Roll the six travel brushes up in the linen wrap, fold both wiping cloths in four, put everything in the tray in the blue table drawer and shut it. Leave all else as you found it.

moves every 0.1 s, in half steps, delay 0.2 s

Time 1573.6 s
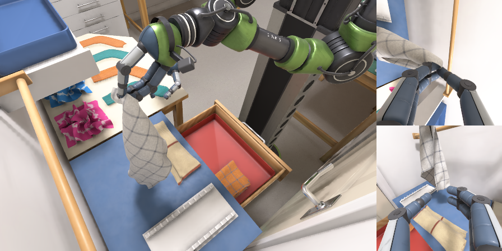C556 R473625367477520405403500523030t500476646i512523647m488523647e544586456 L465575323434553446454416473000t500503646i512495647m488495647e593586361

R506504487497510500500 L506490502500484500500
R508504486497510500500 L505488503500484500500
R508504486497510500500 L505490503500486500500
R508504486499510502500 L506488502500486500500
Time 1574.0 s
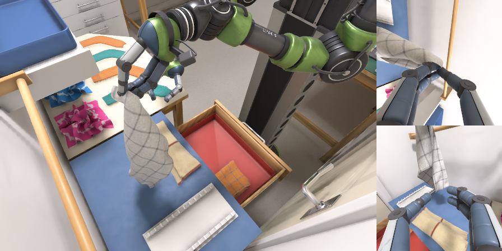C556 R474625365472519406404499528030t500476646i512523647m488523647e546585458 L466574323439553441456415469000t500503646i512495647m488495647e590586361

R508504486499510502500 L506488502500486500500
R508504486499510502500 L506488502500486500500
R508502486497510500500 L506490502500486500500
R508502486497510500500 L505490503500486500500
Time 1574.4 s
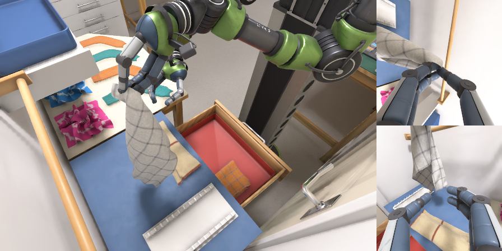C556 R475626362466518408406499534030t500476646i512523647m488523647e548585459 L467572324444553436459415465000t500503646i512495647m488495647e586586362

R506504485497510500500 L505490503500486500500
R505504486499510502500 L504488501498484499500
R508504486499510502500 L504488501500484500500
R508504486499510502500 L506488502500486500500
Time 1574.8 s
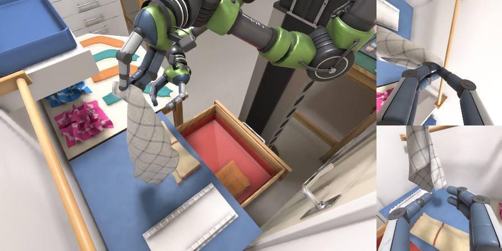C556 R476627360460517410409500540030t500476646i512523647m488523647e548585461 L468570324450553431463416462000t500503646i512495647m488495647e583585363

R508504486497510500500 L505488503500486500500
R508504486497510500500 L506488502500486500500
R508502486496510502500 L506490502500486500500
R508502486499510502500 L506490502500486500500
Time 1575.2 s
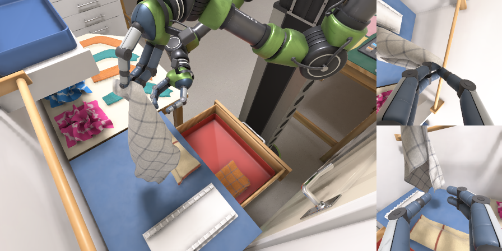C556 R476628357454516412411499546030t500476646i512523647m488523647e548584463 L468568324457553427466415459000t500503646i512495647m488495647e578585363

R508504486499510502500 L504488501500486500500
R508504486499510502500 L504488501500484500500
R506504487497510500500 L506488502500484500500
R506502487497510500500 L505490503500486500500
